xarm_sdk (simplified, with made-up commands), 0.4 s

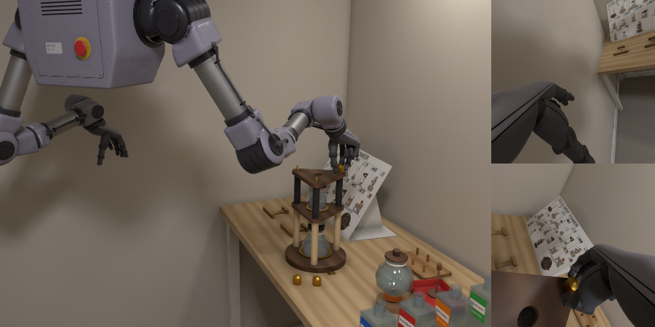R 530 -446 300, -1 -1 -100, 98 -22 -1, 29, tips 15 25 124, 22 69 125, 5 69 125, -11 40 62, -27 38 56. L 333 307 291, 0 -1 -100, -100 1 0, 96, tips 15 12 123, 26 -105 124, 5 -106 125, -16 -106 122, -40 -102 103. Base. Camera -827 -835 706, 85 45 -27, 47 -88 -1
right.set_servo_cartesian([529.8, -446.1, 299.5, -179.5, 0.8, 77.4])
right.set_gripper_position(256)
right.move_thumb(15.2, 24.8, 124.2)
right.move_index(22.4, 68.9, 125.3)
right.move_middle(5.0, 68.7, 125.2)
right.move_ring(-11.4, 40.2, 61.6)
right.move_little(-27.2, 38.2, 55.5)
left.set_servo_cartesian([332.7, 306.5, 290.8, -179.9, -0.5, -90.3])
left.set_gripper_position(850)
left.move_thumb(15.0, 12.0, 123.1)
left.move_index(25.9, -105.4, 124.4)
left.move_middle(5.0, -106.2, 125.3)
left.move_ring(-16.1, -106.3, 121.7)
left.move_little(-39.7, -102.0, 103.2)
base.move(0.0, 0.0, 0.0)

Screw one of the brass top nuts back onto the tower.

right.set_servo_cartesian([528.8, -447.5, 299.4, -179.6, 0.0, 131.1])
right.set_gripper_position(259)
right.move_thumb(15.3, 24.6, 124.2)
right.move_index(22.1, 68.9, 125.3)
right.move_middle(5.0, 68.5, 125.2)
right.move_ring(-11.3, 40.0, 66.1)
right.move_little(-27.1, 37.7, 59.7)
left.set_servo_cartesian([332.9, 306.3, 290.8, -179.8, -0.4, -90.3])
base.move(0.0, 0.1, 0.0)
